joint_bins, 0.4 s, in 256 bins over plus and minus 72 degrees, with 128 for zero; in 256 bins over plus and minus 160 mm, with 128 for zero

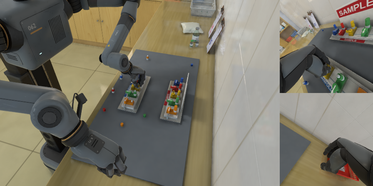R joints 100 94 -112 114 73 -38 49, 611 -352 250, 1 1 -100, 100 3 1, 28, tips 17 24 123, 25 68 125, 6 69 124, -13 40 67. L joints 80 53 -106 124 59 -96 165, 465 164 75, 0 0 -100, -35 -94 0, 6, tips 17 -35 123, 24 -57 125, 6 -57 125, -13 -40 62. Torso joints 694. Base. Camera 786 -546 755, -29 66 -69, 92 40 0

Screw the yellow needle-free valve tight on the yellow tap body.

128 128 127 128 128 129 128 74 128 128 128 128 128 128 128 128 128 128 128 128 131 149 105 143 72 164 78 0 129 122 125 128 130 127 128 130 127 128 127 125 129 128 128 128
